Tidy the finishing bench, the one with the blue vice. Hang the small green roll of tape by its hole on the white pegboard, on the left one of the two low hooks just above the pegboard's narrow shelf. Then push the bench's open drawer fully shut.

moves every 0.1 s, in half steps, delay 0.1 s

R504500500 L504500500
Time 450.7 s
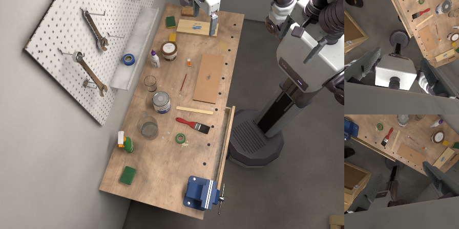C567 R519682425500600500450500587104e582624437 L585655371500600500450500587104e639624337

R494510501498502504500
R477526505495506510500e504510450
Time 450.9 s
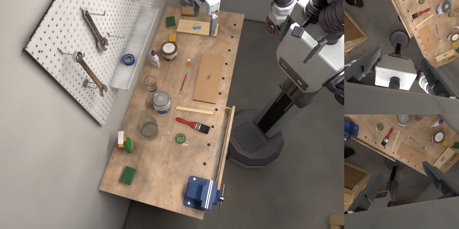C567 R519683425500600499450500587104e582624435 L585655371500600500450500587104e639624337

R454546510490512518500e502518423
R436562511488518526500e493526417 L503498498
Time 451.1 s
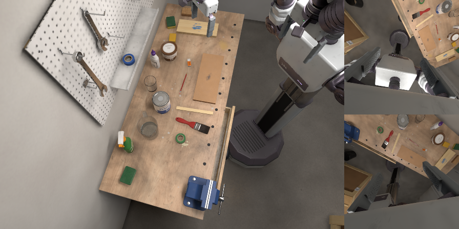C567 R515687426495600497453501588104e582626429 L585655371500600500450500587104e639625337

R422574515486520530500e477536413
R414582518485522533500e465540428
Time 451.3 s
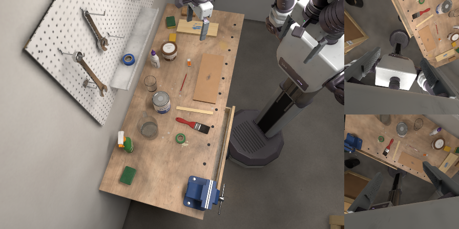C567 R509692427488599494458501591104e582627425 L585655371500600500450500587104e639625337

R411586520486522535500e457540442
R411592520486522535500e454542453
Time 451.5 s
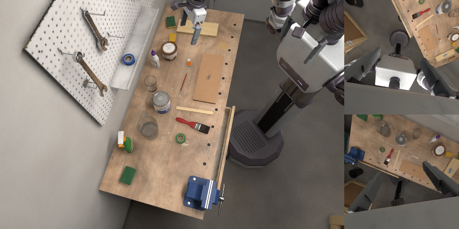C567 R501700428477597490464501593104e579631418 L585655370500600500450500587104e639624337

R414592518489522535500e450544461
R420594515489522532500e444548467
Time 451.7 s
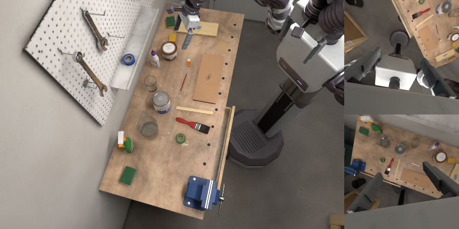C567 R490712431463592487472502596104e572636412 L585655371500600500450500587104e639624337

R422594511491522534500e441554469
R425598509492520533500e436560469
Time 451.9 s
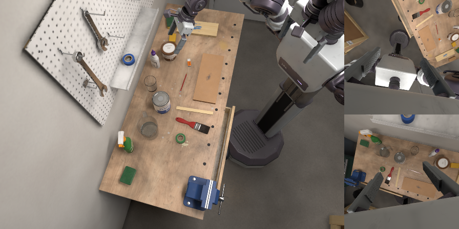C567 R482721432453587488479502598104e566641409 L585655371500600500450500587104e639624337

R431602507493520535500e437570466
R438606506495520534500e438582461
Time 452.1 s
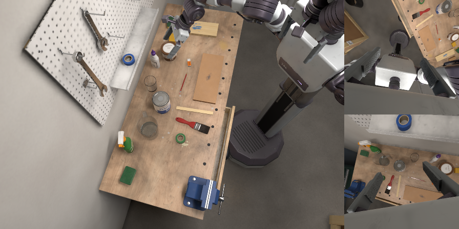C567 R475730433443581489485502599104e560647406 L585655371500600500450500587104e639624337

R447608505496518535500e441596454
R455606507498516539500e446610447
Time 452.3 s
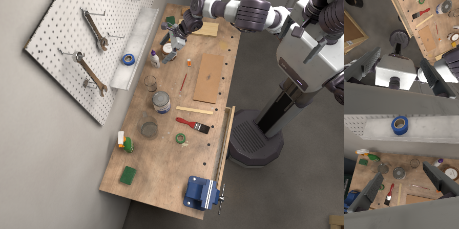C567 R470738433436576492490502599104e558651404 L585655371500600500450500587104e639624337

R466606507499512540500e451624443
R477602509500510542500e460638443
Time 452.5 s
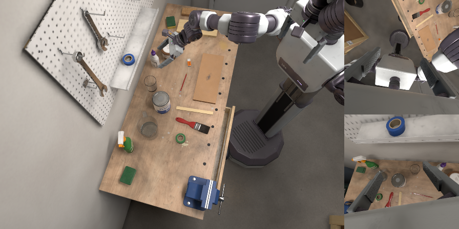C567 R465751434424565496495501600104e550666397 L585655371500600500450500587104e639624337

R489592509499502543500e466642453
R497580511496494543500e466638472
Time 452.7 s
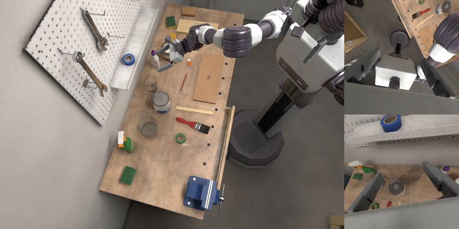C567 R463760436416554497497500600104e547679393 L585655371500600500450500587104e640624337

R503566508493482535500e457630496
R505550508491472527500e460632511
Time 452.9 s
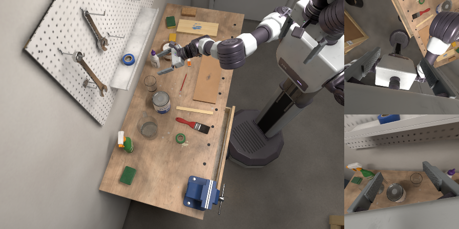C567 R463767436410543492492501600104e543691392 L585655370500600500450500587104e640624337

R505534516493470519500e479660504
R505518511495472510500e510690494
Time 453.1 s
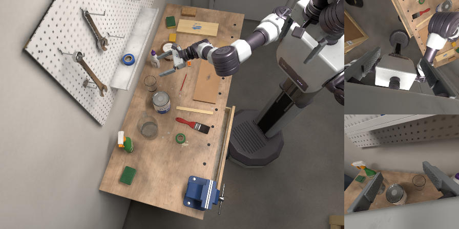C567 R463770438409537482482503598104e540706392 L585655371500600500450500587104e640624337

R505508497495472503500e528692499
R507502489494470499500e535680523
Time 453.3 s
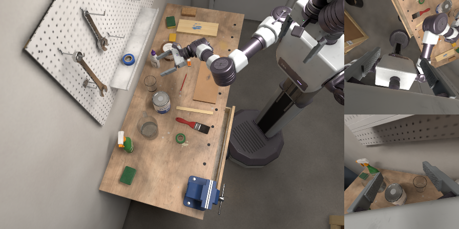C567 R463772438411536473473504596104e544726391 L585655371500600500450500587104e639625337

R511502484496466490500e537674545
R513506475501466483500e542658561
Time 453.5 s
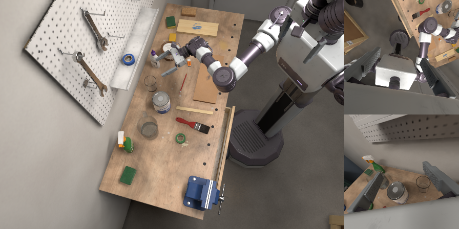C567 R464772436415537463462506592104e548744395 L585655370500600500450500587104e639624337

R516506462507468477500e543636570
R521508450512474474500e542610571
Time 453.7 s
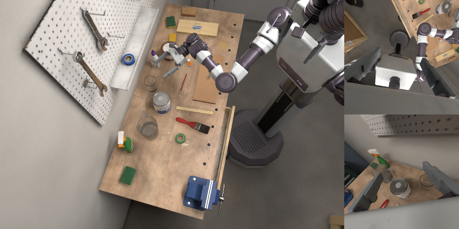C567 R465774432423545455453508588104e552759402 L585655371500600500450500587104e640625337

R525510435517478471500e542592571
R530518420519484470500e539576567
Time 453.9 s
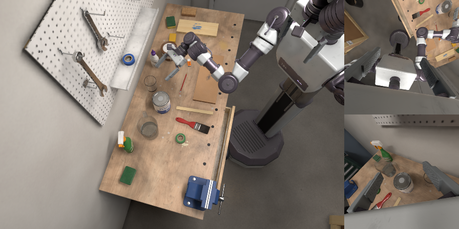C567 R467775426432555452447509584104e557769409 L585655371500600500450500587104e639624337

R535526408522486470500
R540536402524490474500
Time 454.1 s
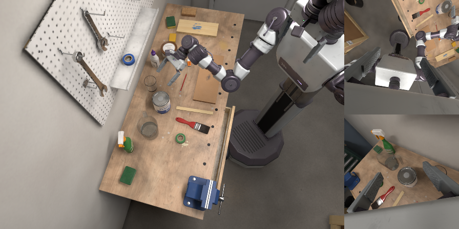C567 R470778417441565453444509582104e561776416 L585655371500600500450500587104e639624337

R542546401525492475500
R543558403524494478500
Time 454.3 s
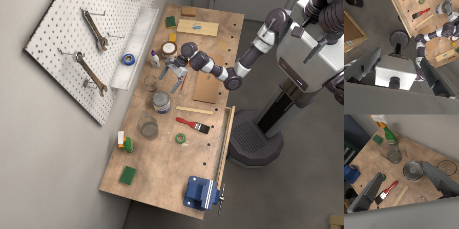C567 R474783408449574457442507581104e564780422 L585655371500600500450500587104e639624337

R541564406522494482500
R541570411519496486500
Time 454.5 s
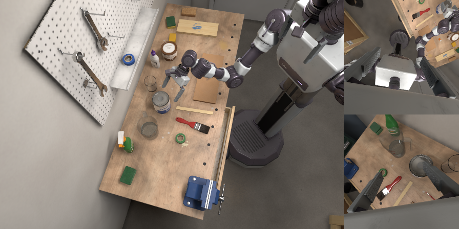C567 R479790398455581462441505580104e566782426 L585655371500600500450500587104e639624337

R541572414516496488500
R539574415513496490500
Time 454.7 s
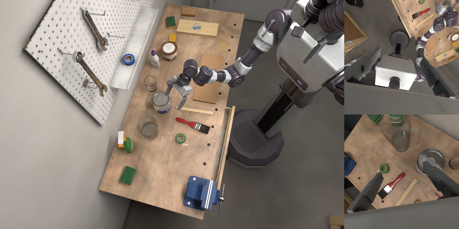C567 R482796392459585466440503580104e566783426 L585655371500600500450500587104e639624337

R538574417510498494500
R539578419508498495500
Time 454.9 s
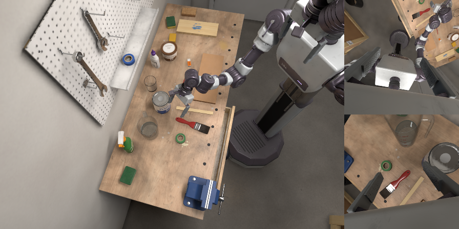C567 R486805382463588470439502579104e570784425 L585655371500600500450500587104e639624337

R541582423507498496500
R541582425505498497500
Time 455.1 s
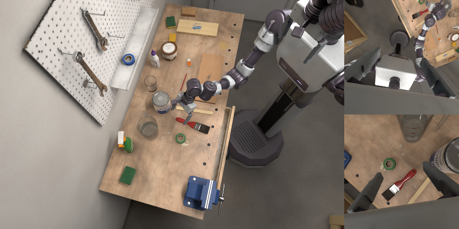C567 R490813374465589472439501579104e572785422 L585655371500600500450500587104e639624337

R539578434503498498500
R533564447
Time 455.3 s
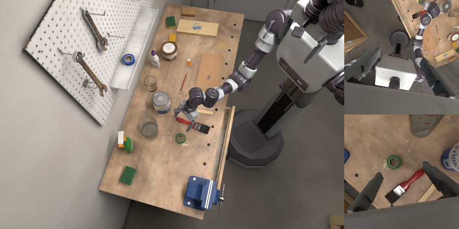C567 R494822367466590473438500579104e576785418 L585655370500600500450500587104e639624337

R525546464
R515528479
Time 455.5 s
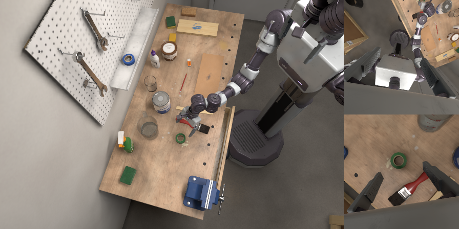C567 R496827363466590473438500579104e579785416 L585655370500600500450500587104e639624337

R506512491
hold
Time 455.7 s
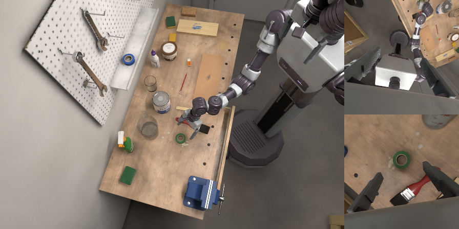C567 R497829362466590473438500579104e580785415 L585655370500600500450500587104e639624337

hold
hold
hold
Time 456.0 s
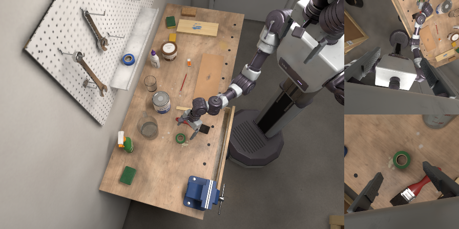C567 R497829362466590473438500579104e580785415 L585655370500600500450500587104e639624337

hold
R504496502
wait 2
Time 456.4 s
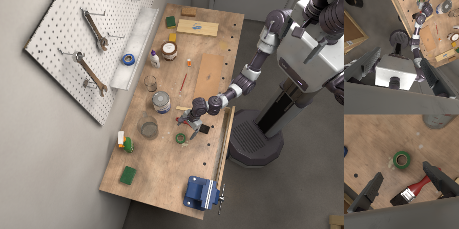C567 R497828362466590473438500579104e580785415 L585655370500600500450500587104e639624337

hold
R496508498500500500484
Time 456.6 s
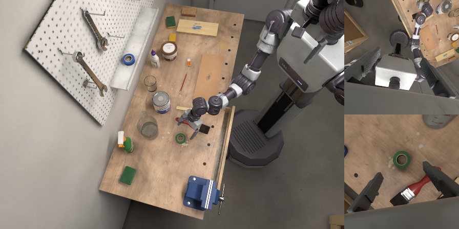C567 R497828362466590473438500579104e580785415 L585655370500600500450500587104e639624337

R490522495
R483542487e489488483
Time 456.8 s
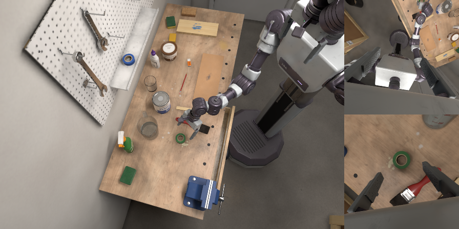C567 R496830361466590473438500579096e580784414 L585655370500600500450500587104e639624337

R478554483e481488488
R478554483e477486489
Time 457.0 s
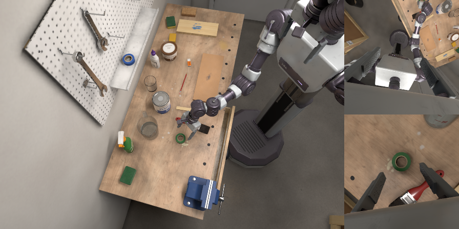C567 R494836360466590473438500579088e578783413 L585655370500600500450500587104e639624337

R482546486
R485536488
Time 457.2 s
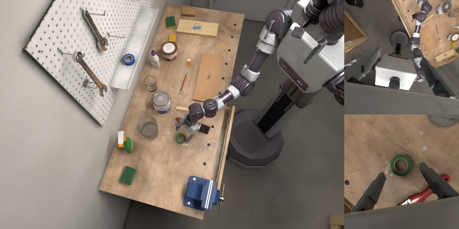C567 R491841358467590473438500579088e576782412 L585655370500600500450500587104e639624337

R490532492
R492524495
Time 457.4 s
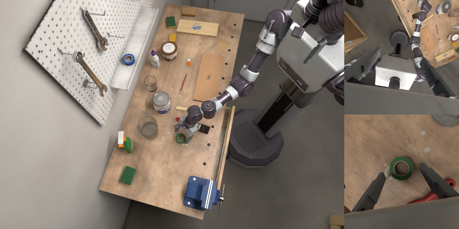C567 R490844357467590473438500579088e575781410 L585655370500600500450500587104e639624337

R495516496
hold
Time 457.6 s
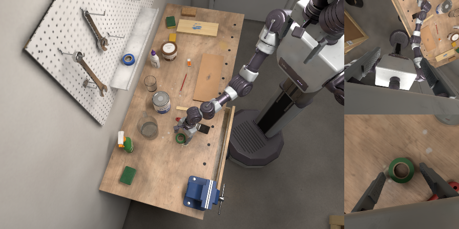C567 R489846356466590473438500579088e574780410 L585655370500600500450500587104e639624337

R500500500
R501498502
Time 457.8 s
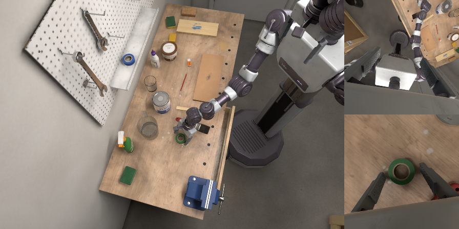C567 R489847356466590473438500579088e574780410 L585655370500600500450500587104e640624337

R501498502500500500460
R501498502500500500460
R501498502500500500460
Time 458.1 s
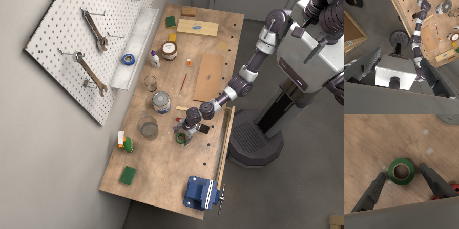C567 R489847356466590473438500579084e573780410 L585655370500600500450500587104e639624337

R501498502500500500460
R501498502500500500460
